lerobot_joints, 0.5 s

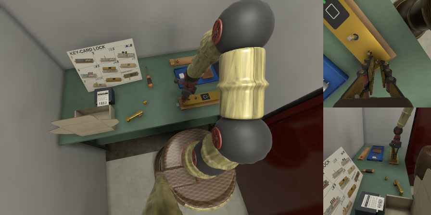R joints 7 7 44 111 0 18 119, 427 -47 74, 0 0 -100, -81 58 0, 13. Torso joints 322. Base. Camera 34 181 939, 38 -7 -92, -17 -99 0
{"j1.pos": 6.8, "j2.pos": 7.3, "j3.pos": 43.7, "j4.pos": 111.0, "j5.pos": -0.5, "j6.pos": 17.9, "j7.pos": 119.4, "grip.pos": 10, "t1.pos": 321.8, "forward.pos": 0.0, "left.pos": 0.0, "turn_left.pos": 0.0}

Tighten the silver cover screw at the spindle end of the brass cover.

{"j1.pos": 6.9, "j2.pos": 7.3, "j3.pos": 44.1, "j4.pos": 111.3, "j5.pos": 0.2, "j6.pos": 17.0, "j7.pos": 71.4, "grip.pos": 10, "t1.pos": 325.7, "forward.pos": 0.0, "left.pos": 0.0, "turn_left.pos": 0.0}
